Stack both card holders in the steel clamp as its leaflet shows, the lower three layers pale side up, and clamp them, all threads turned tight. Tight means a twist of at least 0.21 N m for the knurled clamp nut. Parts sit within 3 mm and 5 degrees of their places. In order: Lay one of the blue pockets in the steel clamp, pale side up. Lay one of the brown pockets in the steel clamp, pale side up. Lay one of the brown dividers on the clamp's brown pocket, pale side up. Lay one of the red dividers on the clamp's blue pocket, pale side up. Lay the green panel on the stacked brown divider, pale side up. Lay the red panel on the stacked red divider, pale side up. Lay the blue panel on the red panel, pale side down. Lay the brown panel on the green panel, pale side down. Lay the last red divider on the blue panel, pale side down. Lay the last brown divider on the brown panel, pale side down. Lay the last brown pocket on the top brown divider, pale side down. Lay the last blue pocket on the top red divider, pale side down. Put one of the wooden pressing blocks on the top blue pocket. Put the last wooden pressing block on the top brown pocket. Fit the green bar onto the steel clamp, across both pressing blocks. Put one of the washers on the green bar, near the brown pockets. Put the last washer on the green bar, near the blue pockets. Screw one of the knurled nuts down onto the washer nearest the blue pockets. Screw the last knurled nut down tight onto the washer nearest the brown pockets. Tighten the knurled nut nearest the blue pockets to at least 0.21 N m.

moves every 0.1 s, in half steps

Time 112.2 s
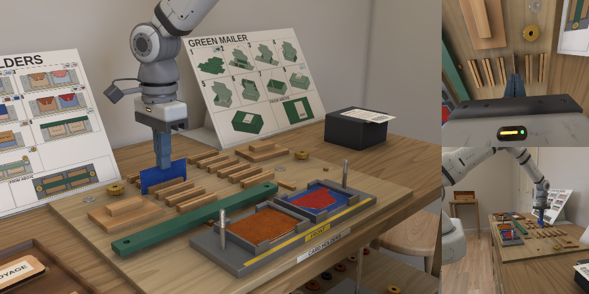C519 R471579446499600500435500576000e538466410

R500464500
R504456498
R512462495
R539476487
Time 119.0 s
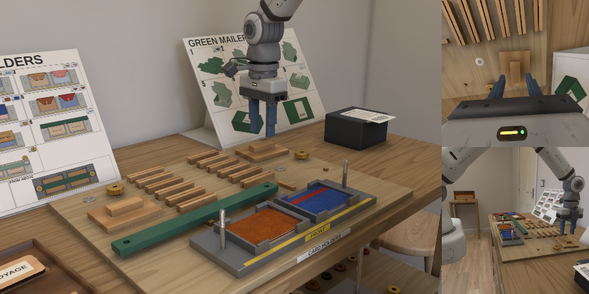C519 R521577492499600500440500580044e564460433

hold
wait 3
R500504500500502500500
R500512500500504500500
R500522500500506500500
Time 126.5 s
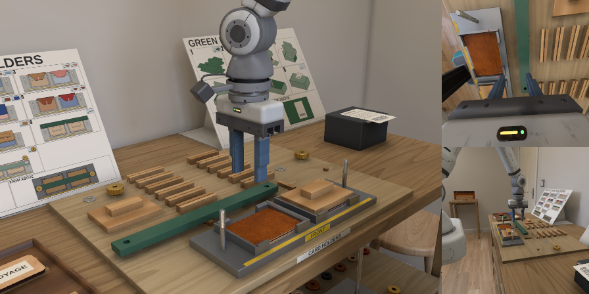C519 R507573419500600500435500576044e559441395

R380500498
R382500498
R381500496
R381500496
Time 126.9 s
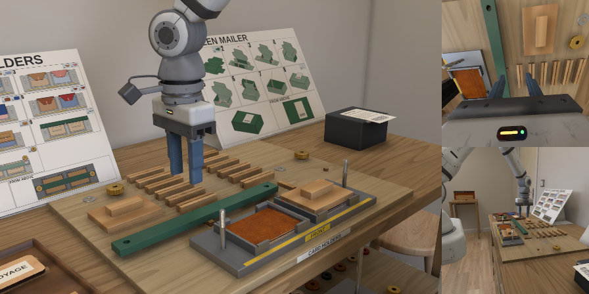C519 R481573418500600499435500576044e545451395

R390500498
R402502499502500502500
R428504499
R456508499
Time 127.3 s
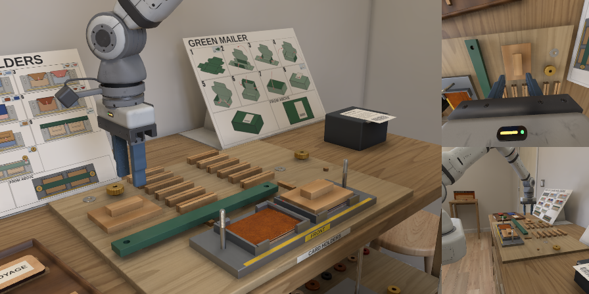C519 R460574418500600500435500576044e534463395

R480514499
R492518501
R498512500
hold
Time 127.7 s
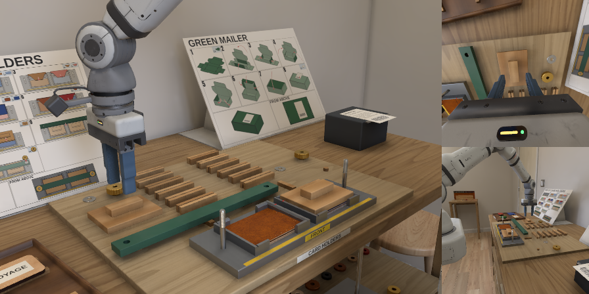C519 R457577418500600500435500576044e531466395

hold
hold
hold
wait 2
R502506498
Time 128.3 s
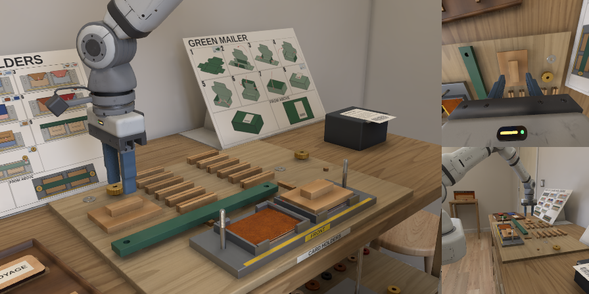C519 R457577418499600500435499576044e531466395

R502512498498498500500
R502524498
R500532498
R500534496
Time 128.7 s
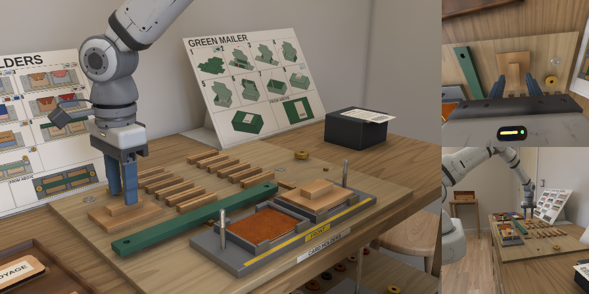C519 R457583417499600499434500575044e530468396

R500528498
R500518500
R502510500
hold
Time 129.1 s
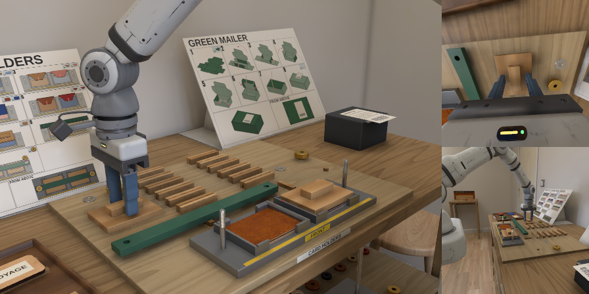C519 R457586417499600499434500575044e528470396

R500500500
R500498500500498500469
hold
R500500500500500500500
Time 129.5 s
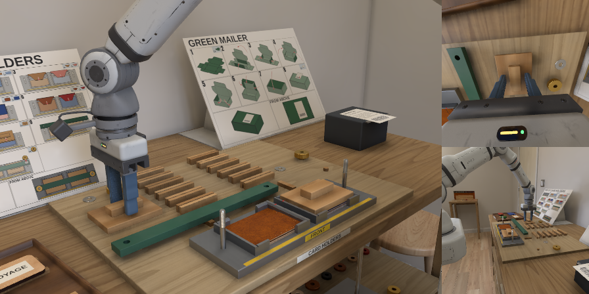C519 R457586417499600499434500575036e528470396

R500500500
hold
hold
hold
hold
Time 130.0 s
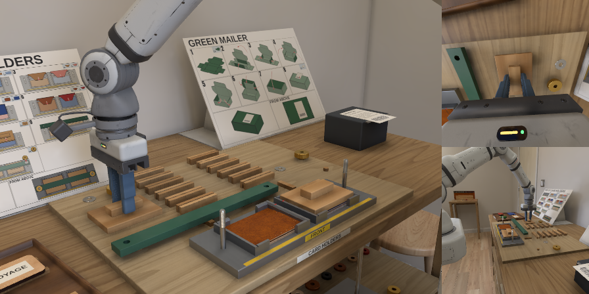C519 R457586417499600499434500575023e528470396

R500482500
R502458500
R508420497
R518392495
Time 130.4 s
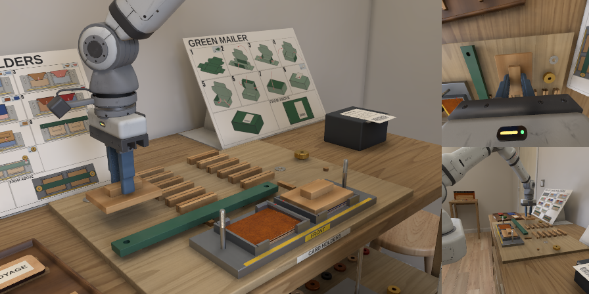C519 R458574417499600499434500575023e532465395

R551396484
R584420472
R608452463
R620480460500502498500
